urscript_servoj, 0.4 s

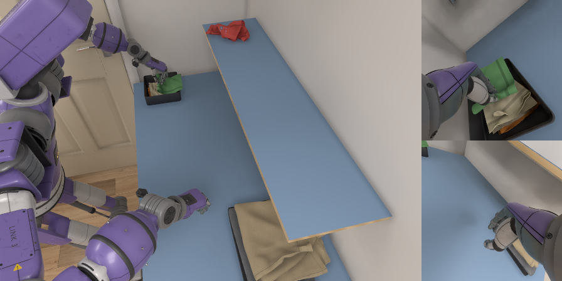R joints 111 80 -109 125 66 -37 27, 421 -236 923, -4 8 -100, 87 49 0, 28, tips 15 25 124, 21 68 125, 4 68 125, -12 69 122. L joints 118 91 -130 85 -76 22 163, 398 545 833, -7 0 -100, -100 2 7, 0, tips 14 -37 125, 20 -51 126, 3 -52 126, -13 -47 122. Torso joints 453. Base. Camera 416 -625 1700, 13 64 -76, 97 -23 -3
servoj([1.9378, 1.4012, -1.8967, 2.1876, 1.1438, -0.6440, 0.4637]) # right
rq_move(180) # right
set_thumb([0.015, 0.025, 0.124]) # right
set_index([0.021, 0.068, 0.125]) # right
set_middle([0.004, 0.068, 0.125]) # right
set_ring([-0.012, 0.069, 0.122]) # right
servoj([2.0666, 1.5865, -2.2764, 1.4859, -1.3179, 0.3895, 2.8442]) # left
rq_move(255) # left
set_thumb([0.014, -0.037, 0.125]) # left
set_index([0.020, -0.051, 0.126]) # left
set_middle([0.003, -0.052, 0.126]) # left
set_ring([-0.013, -0.047, 0.122]) # left
set_torso([0.453])
set_base([0.000, 0.000, 0.0000])

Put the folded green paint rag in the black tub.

servoj([1.9379, 1.4019, -1.8966, 2.1885, 1.1431, -0.6442, 0.4641]) # right
rq_move(181) # right
servoj([2.0286, 1.6141, -2.2909, 1.5090, -1.3155, 0.3535, 2.8248]) # left
set_thumb([0.017, -0.058, 0.118]) # left
set_index([0.020, -0.038, 0.121]) # left
set_middle([0.004, -0.045, 0.123]) # left
